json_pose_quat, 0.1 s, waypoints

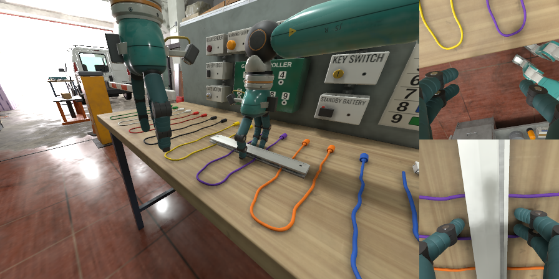R 552 -110 877, 0 -1 -100, 73 -68 0, 63, tips 0 -41 146, 12 40 147, -12 40 147. L 438 89 966, 0 0 -100, -87 -50 0, 78, tips 0 48 145, 12 -47 147, -12 -47 147. Base. Head 0 24. Camera 200 0 1055, 91 0 -40, 0 -100 0
{"right": {"position": [0.552, -0.110, 0.877], "rotation": [0.002, 0.918, 0.398, -0.002], "gripper": 0.063, "thumb": [0.000, -0.041, 0.146], "index": [0.012, 0.040, 0.147], "middle": [-0.012, 0.040, 0.147]}, "left": {"position": [0.438, 0.089, 0.966], "rotation": [0.002, 0.866, -0.500, 0.002], "gripper": 0.078, "thumb": [0.000, 0.048, 0.145], "index": [0.012, -0.047, 0.147], "middle": [-0.012, -0.047, 0.147]}, "base": [0.000, 0.000, 0.000], "head": [-0.002, 0.417]}

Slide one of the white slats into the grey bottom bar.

{"right": {"rotation": [0.002, 0.917, 0.399, -0.006], "gripper": 0.053, "thumb": [0.000, -0.036, 0.146], "index": [0.012, 0.035, 0.147], "middle": [-0.012, 0.035, 0.147]}, "left": {"thumb": [0.000, 0.047, 0.146]}, "head": [-0.005, 0.417]}
